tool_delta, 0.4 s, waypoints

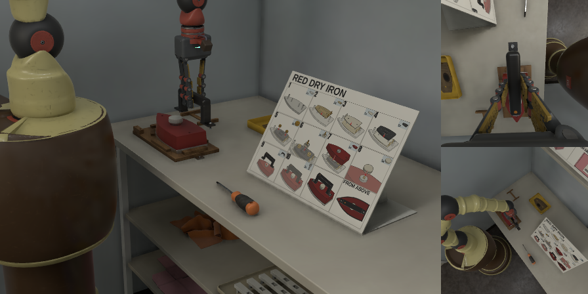R -70 528 1697, 1 100 -1, -85 0 -53, 26. Base. Camera 701, 0 37 93, 100 -1 0

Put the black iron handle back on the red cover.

R397502508500498501474 B500500500
